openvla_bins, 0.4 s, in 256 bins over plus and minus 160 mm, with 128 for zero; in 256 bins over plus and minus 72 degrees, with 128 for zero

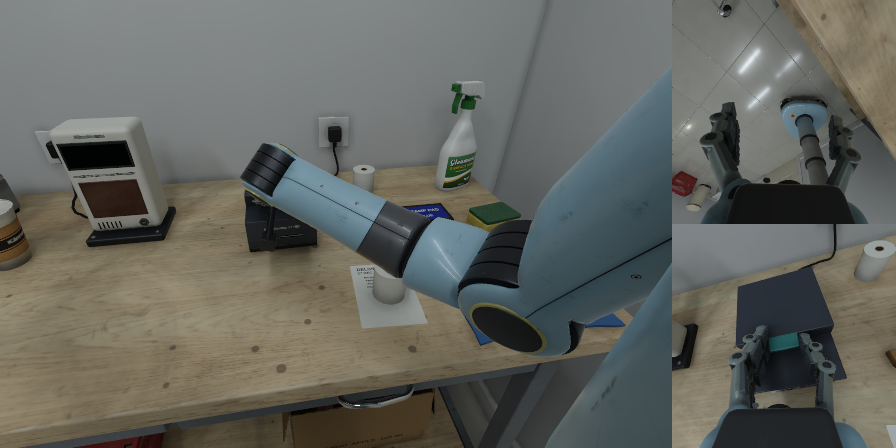R -114 -56 683, -13 4 99, 99 10 13, 39. L -582 150 136, 0 83 55, 58 -45 68, 104. Camera 428, 0 -83 -55

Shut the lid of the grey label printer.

129 128 128 128 129 128 142 128 128 128 128 128 128 255
